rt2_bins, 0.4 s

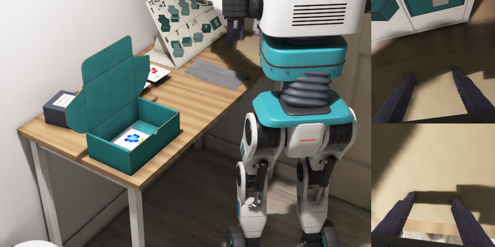R 479 8 18, 0 0 -100, 74 -67 0, 70. L 589 129 19, 0 -1 -100, 74 -67 0, 72. Base. Camera -1606 572 1106, 82 -8 -57, -10 -99 0

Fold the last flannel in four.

0 128 128 124 128 128 128 115 128 128 123 128 128 128 112 128 128 128
